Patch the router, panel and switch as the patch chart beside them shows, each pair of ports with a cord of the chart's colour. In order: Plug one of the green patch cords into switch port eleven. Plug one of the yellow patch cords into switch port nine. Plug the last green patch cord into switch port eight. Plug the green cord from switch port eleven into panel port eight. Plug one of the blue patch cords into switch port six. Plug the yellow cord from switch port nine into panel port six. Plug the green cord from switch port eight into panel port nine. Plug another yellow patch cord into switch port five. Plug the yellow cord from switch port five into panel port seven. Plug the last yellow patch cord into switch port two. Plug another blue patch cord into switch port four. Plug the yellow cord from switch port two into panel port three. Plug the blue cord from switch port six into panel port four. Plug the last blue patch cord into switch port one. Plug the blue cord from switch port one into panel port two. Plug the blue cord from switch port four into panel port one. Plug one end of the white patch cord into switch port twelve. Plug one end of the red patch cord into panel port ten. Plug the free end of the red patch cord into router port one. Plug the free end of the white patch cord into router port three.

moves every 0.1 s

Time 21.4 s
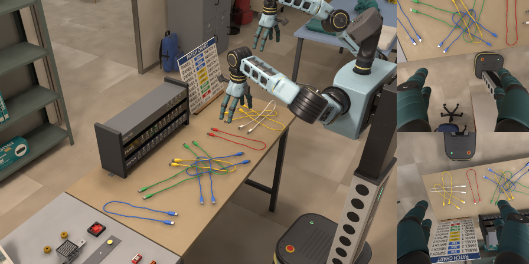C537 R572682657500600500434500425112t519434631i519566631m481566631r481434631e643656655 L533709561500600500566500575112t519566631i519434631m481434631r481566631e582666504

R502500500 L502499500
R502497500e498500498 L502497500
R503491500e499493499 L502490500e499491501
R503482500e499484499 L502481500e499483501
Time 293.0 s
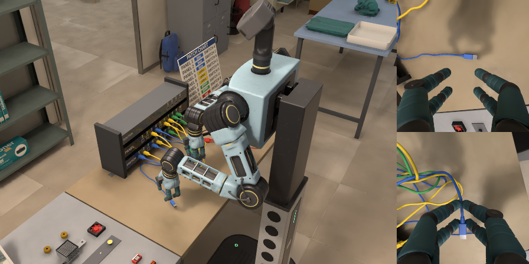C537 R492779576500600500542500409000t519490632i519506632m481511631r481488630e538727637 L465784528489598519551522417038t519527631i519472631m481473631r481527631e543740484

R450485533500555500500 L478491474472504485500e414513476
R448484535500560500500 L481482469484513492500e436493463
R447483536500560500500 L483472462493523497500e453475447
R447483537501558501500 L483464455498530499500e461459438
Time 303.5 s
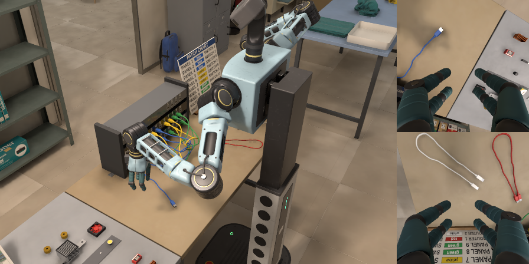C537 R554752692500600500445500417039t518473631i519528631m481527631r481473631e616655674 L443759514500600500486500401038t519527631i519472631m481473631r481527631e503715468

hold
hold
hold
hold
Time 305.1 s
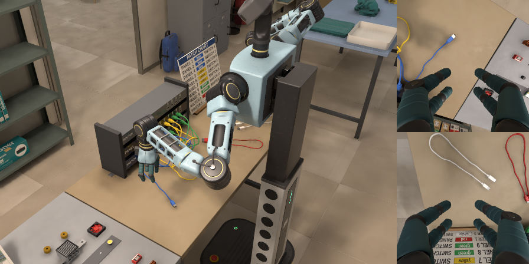C537 R562753704499600499445499417039t518473631i519528631m481527631r481473631e623656684 L452758526499600499486499401038t519527631i519472631m481473631r481527631e510715477

hold
hold
hold
hold
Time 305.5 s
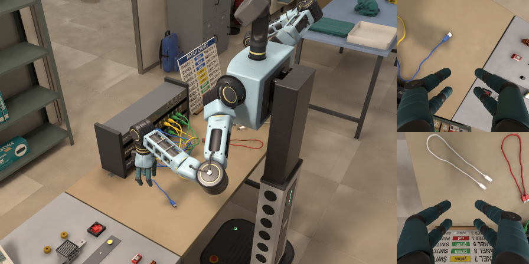C537 R560751700500600500445500416039t518473631i519528631m481527631r481473631e622656683 L449759522500600500486501401038t519527631i519472631m481473631r481527631e509715477

hold
hold
hold
hold
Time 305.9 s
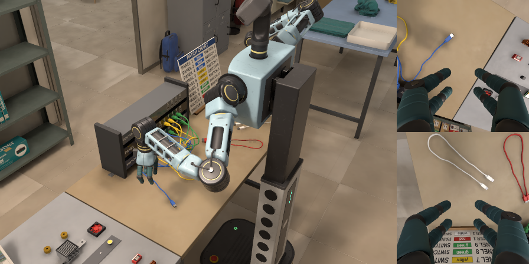C537 R561752702500600500445500416039t518473631i519528631m481527631r481473631e622656683 L450759523500600500486500401038t519527631i519472631m481473631r481527631e509715477

hold
hold
hold
B500493500
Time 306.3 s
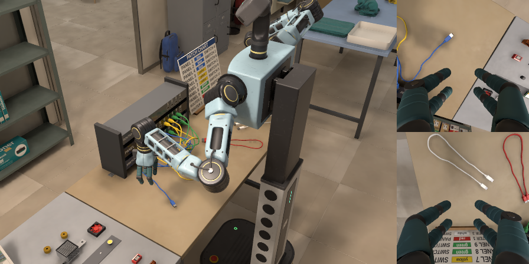C537 R561752702500600500445500416039t518473631i519528631m481527631r481473631e622656683 L450759523500600500486500401038t519527631i519472631m481473631r481527631e509715477

B500481500
B500471499
B499472499
B499482499
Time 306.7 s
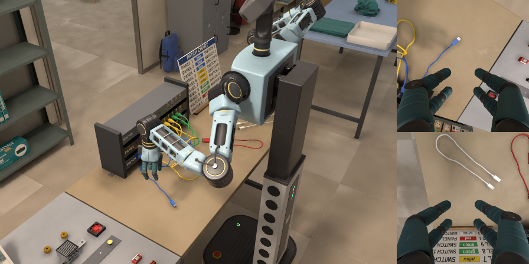C537 R566752710500600500445500417039t518473631i519528631m481527631r481473631e628656691 L455759532500600500486500401038t519527631i519472631m481473631r481527631e514715485

hold
hold
hold
hold
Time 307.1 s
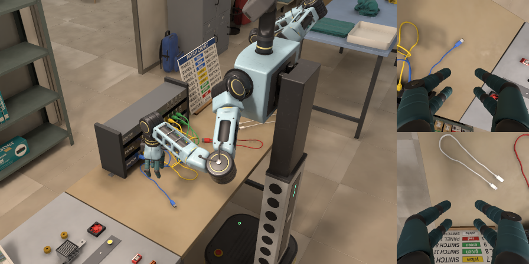C537 R566751710500600500445500417039t518473631i519528631m481527631r481473631e629655692 L455759532500600500486500401038t519527631i519472631m481473631r481527631e515715486

hold
hold
hold
hold
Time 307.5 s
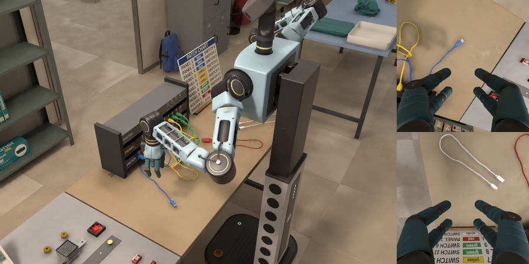C537 R567752711500600500445499417039t518473631i519528631m481527631r481473631e629656692 L456759533500600500486500401038t519527631i519472631m481473631r481527631e515715486

hold
hold
hold
hold
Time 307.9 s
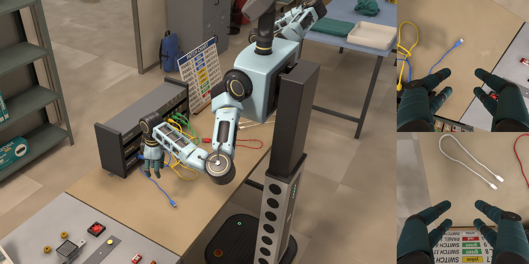C537 R567752711500600500445500417039t518473631i519528631m481527631r481473631e629656692 L456759533500600500486500401038t519527631i519472631m481473631r481527631e515715486

B500498500
B501489500
B502476500
B503468500
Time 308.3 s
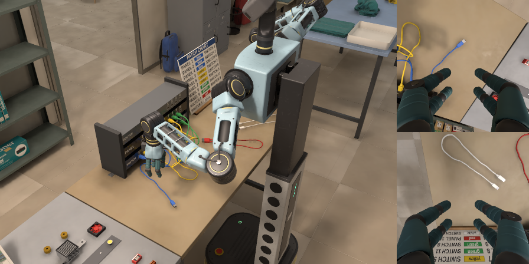C537 R568751713500600501445500417039t518473631i519528631m481527631r481473631e631656696 L457760535500600501486501401038t519527631i519472631m481473631r481527631e517715490

B503472500
B502485500
hold
hold
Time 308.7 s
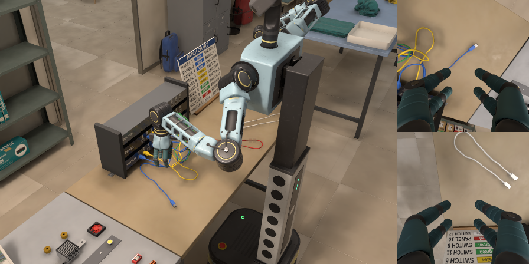C537 R574753724499600499445499417039t518473631i519528631m481527631r481473631e634655703 L462758546500600499486499401038t519527631i519472631m481473631r481527631e521715497

hold
hold
hold
hold
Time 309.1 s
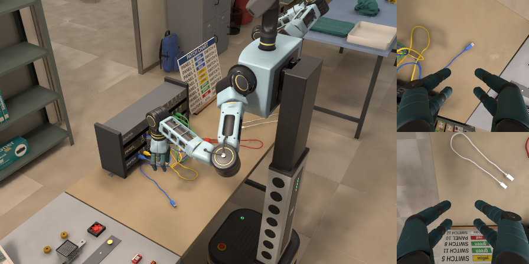C537 R572752721500600500445500417039t518473631i519528631m481527631r481473631e634656703 L461759543500600500486500401038t519527631i519472631m481473631r481527631e520715497

hold
hold
hold
hold
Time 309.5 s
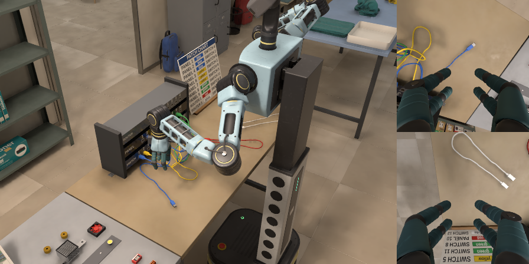C537 R572752721500600500445500417039t518473631i519528631m481527631r481473631e634656703 L461759543500600500486500401038t519527631i519472631m481473631r481527631e521715497

hold
hold
B500497500
B500487501
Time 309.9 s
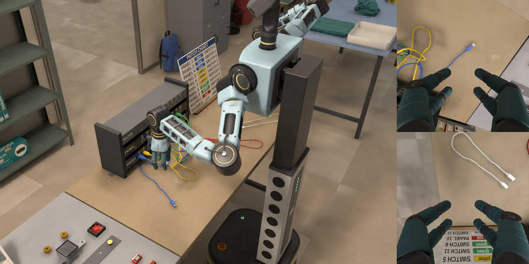C537 R572752722500600500445500417039t518473631i519528631m481527631r481473631e634656703 L461759544500600500486500401038t519527631i519472631m481473631r481527631e521715497

B499476503
B499472503
B499480502
hold
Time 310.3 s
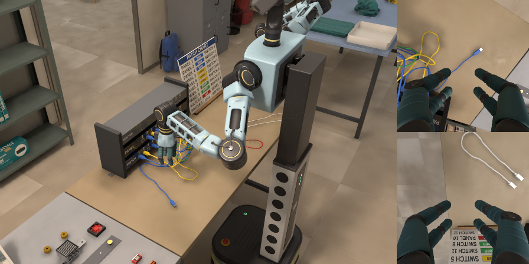C537 R578753731499600499445499416039t518473631i519528631m481527631r481473631e639656712 L468758552500600500486500401038t519527631i519472631m481473631r481527631e527715505

hold
hold
hold
hold
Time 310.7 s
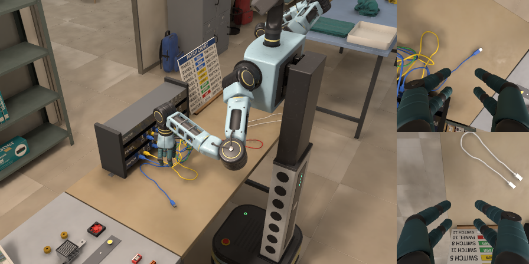C537 R576751728500600500445500416039t518473631i519528631m481527631r481473631e639655712 L466760549500600501487501401038t519527631i519472631m481473631r481527631e527715505

hold
hold
hold
hold
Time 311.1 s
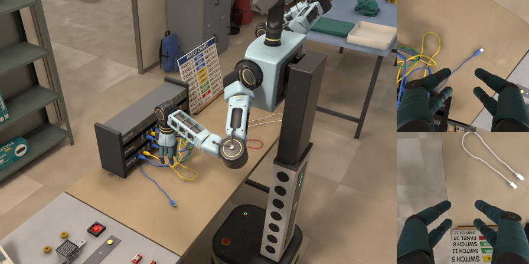C537 R577752730500600500445499416039t518473631i519528631m481527631r481473631e639656712 L468759551500600500486500401038t519527631i519472631m481473631r481527631e527715505

hold
hold
hold
B499500500
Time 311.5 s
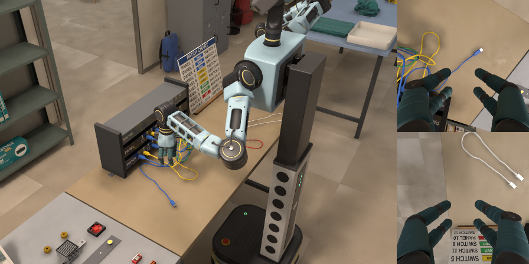C537 R577752730500600500445500416039t518473631i519528631m481527631r481473631e639656712 L467759551500600500486500401038t519527631i519472631m481473631r481527631e527715505

B491504500
B478510499
B466515498
B463516498
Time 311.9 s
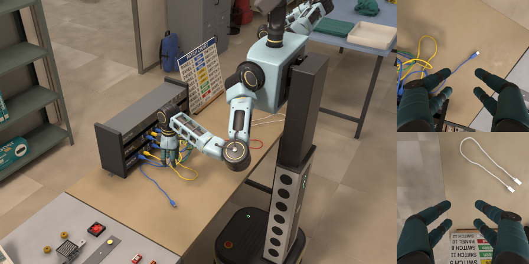C537 R581753724500600499445499416039t518473631i519528631m481527631r481473631e644655704 L471759545500600499486500401038t519527631i519472631m481473631r481527631e532716498

B470514498
B485507499
hold
hold
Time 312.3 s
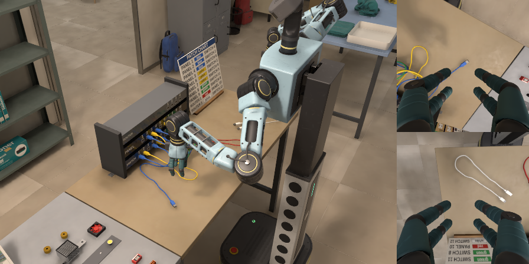C537 R589751713499600501445500417039t518473631i519528631m481527631r481473631e649656697 L478759535500600501486501401038t519527631i519472631m481473631r481527631e536715491

hold
hold
hold
hold
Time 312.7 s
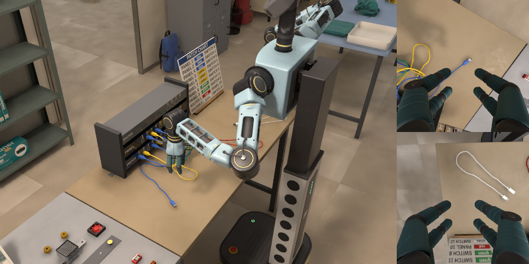C537 R587752716500600499445500417039t518473631i519528631m481527631r481473631e649655697 L476759538500600500486500401038t519527631i519472631m481473631r481527631e536716491

hold
hold
hold
hold
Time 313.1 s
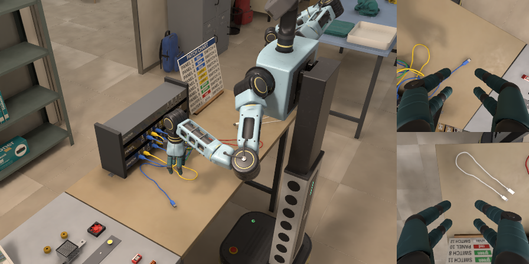C537 R587752716500600500445500417039t518473631i519528631m481527631r481473631e649656697 L476759537500600500486500401038t519527631i519472631m481473631r481527631e536715491

hold
hold
B500503500
B500514500
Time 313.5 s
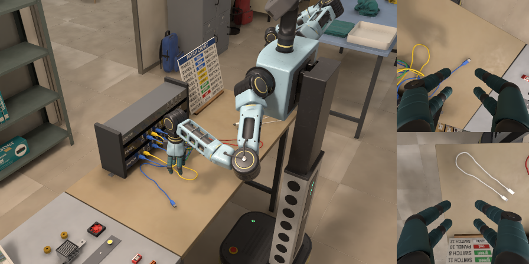C537 R587752715500600500445500417039t518473631i519528631m481527631r481473631e649656697 L477759537500600500486500401038t519527631i519472631m481473631r481527631e536715491

B500529500
B500542499
B500549499
B500550500
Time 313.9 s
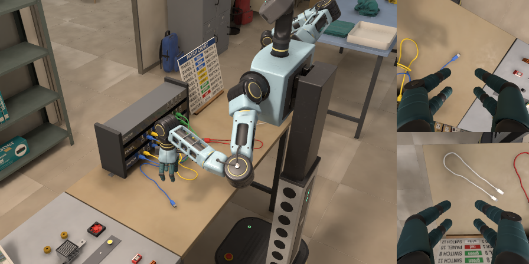C537 R579752702500600500445500417039t518473631i519528631m481527631r481473631e641655684 L468759524500600500486500401038t519527631i519472631m481473631r481527631e527715478

B500543500
B501530500
B501514500
hold
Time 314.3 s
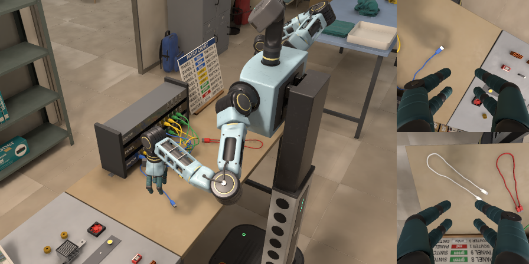C537 R571751689500600500445500417039t518473631i519528631m481527631r481473631e633656672 L460759511500600501486501401038t519527631i519472631m481473631r481527631e520715466

hold
hold
hold
hold
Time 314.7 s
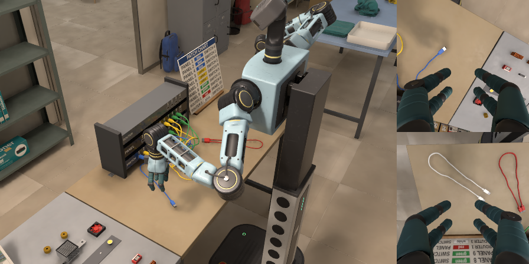C537 R572752692500600500445499417039t518473631i519528631m481527631r481473631e633656673 L461759514500600500486500401038t519527631i519472631m481473631r481527631e520715467

hold
hold
hold
hold
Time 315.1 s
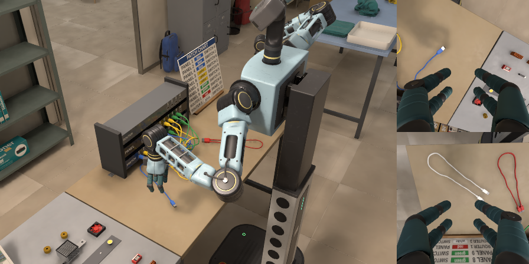C537 R572752691500600500445500417039t518473631i519528631m481527631r481473631e633656673 L461759513500600500486500401038t519527631i519472631m481473631r481527631e520715467

B503507500
B510520501
B517534501
B522544501
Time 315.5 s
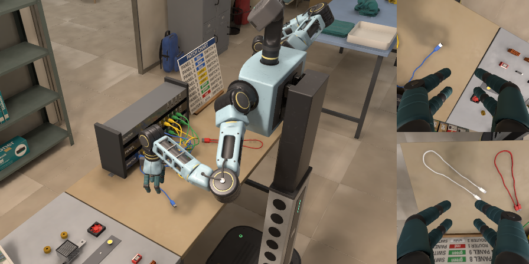C537 R566752688499600499445499417039t518473631i519528631m481527631r481473631e626655668 L456758509499600500486500401038t519527631i519472631m481473631r481527631e513715462

B524549501
B523548501
B519540501
B513527501
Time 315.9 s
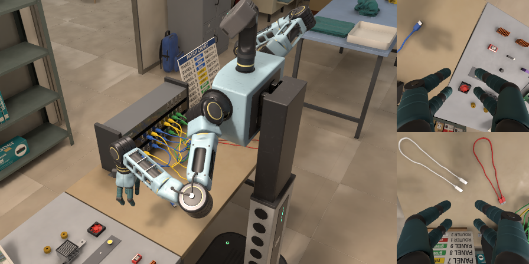C537 R546752676500600500445500416039t518473631i519528631m481527631r481473631e608656657 L436760497501600500486500401038t519527631i519472631m481473631r481527631e495715451

B506512500
hold
hold
hold
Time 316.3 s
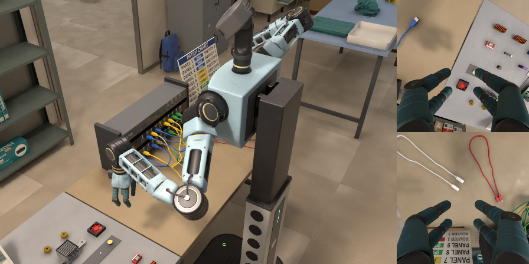C537 R544752674500600500445500416039t518473631i519528631m481527631r481473631e605655655 L433759495500600500486500401038t519527631i519472631m481473631r481527631e492716449

hold
hold
hold
hold
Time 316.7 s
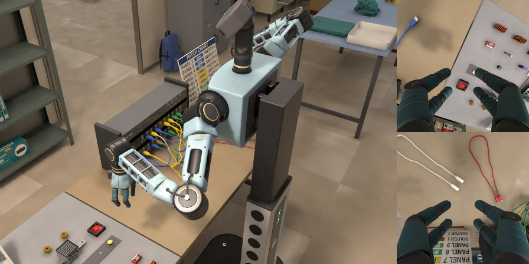C537 R543752673500600500445500416039t518473631i519528631m481527631r481473631e605656655 L432759495500600500486500401038t519527631i519472631m481473631r481527631e492715449

hold
L509506509500509500500
L514514517500520500500
L518519523500537500500
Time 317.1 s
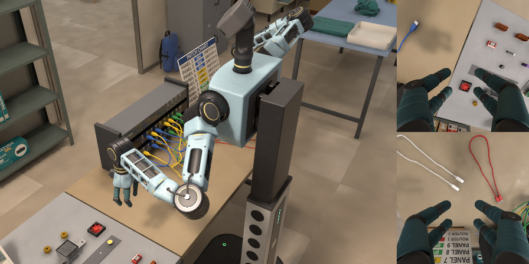C537 R543752674500600500445500416039t518473631i519528631m481527631r481473631e605656655 L435761497500600500477500403038t519527631i519472631m481473631r481527631e492715449

L518519524500551500500
L518518522500561500500
L518517522500564500500
L517516521501565500500e477476495
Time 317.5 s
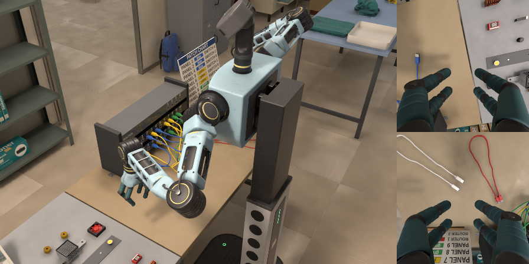C537 R543752674500600500445500416039t518473631i519528631m481527631r481473631e605656655 L441767506500600499422499438038t519527631i519472631m481473631r481527631e488709446

L517516520501565499500e475478497
L516516520501565499500e476486501
L516517520500565500500e473487504
L516516520500565500500e465481507
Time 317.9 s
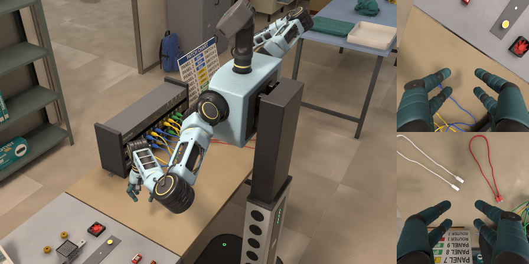C537 R543752674500600500445500416039t518473631i519528631m481527631r481473631e605656655 L446773513500600499401500511038t519527631i519472631m481473631r481527631e479703446

L516516521501565500500
L516516520501564499500
L515516519500564500500
L515516519500564500500
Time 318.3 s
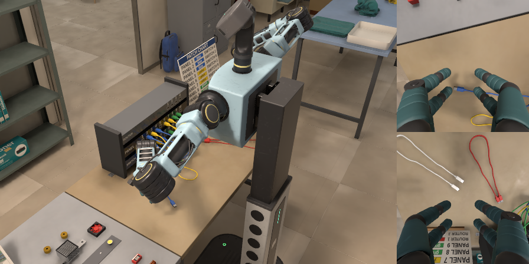C537 R543752674500600500445500416039t518473631i519528631m481527631r481473631e605655656 L452779520500600499437501578038t519527631i519472631m481473631r481527631e466698450

L516516520501564500500
L517516521501565499500
L517516521501565499500
L516517521500565500500
